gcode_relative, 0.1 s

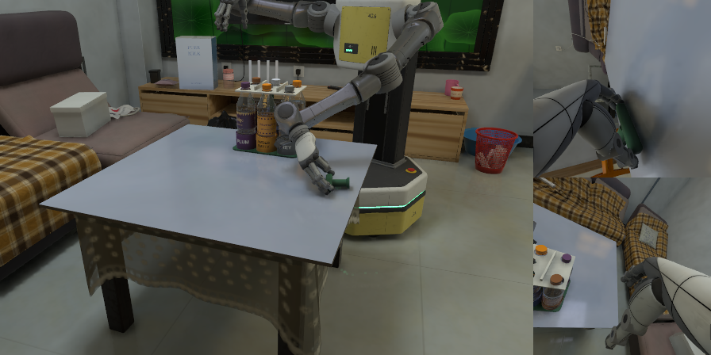R 528 -319 901, -1 0 -100, 100 -4 -1, 99, tips 9 -6 134, 25 109 135, 7 108 135, -11 109 131. L 758 282 518, -37 62 -70, -86 -52 -1, 94, tips 10 3 134, 26 -107 135, 7 -107 135, -11 -44 66. Base. Camera 1716 892 1022, -68 -61 -40, -66 75 0

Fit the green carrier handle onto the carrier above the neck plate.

T1 G91 G1 X0.0 Y0.0 Z0.0 A0.0 B0.0 C0.0 S99.3
T2 G91 G1 X-0.1 Y-0.3 Z3.4 A-0.1 B0.2 C0.0 S79.3
T2 M100 (middle) -0.1 -0.5 0.9
T2 M100 (ring) 0.0 -0.5 -1.0
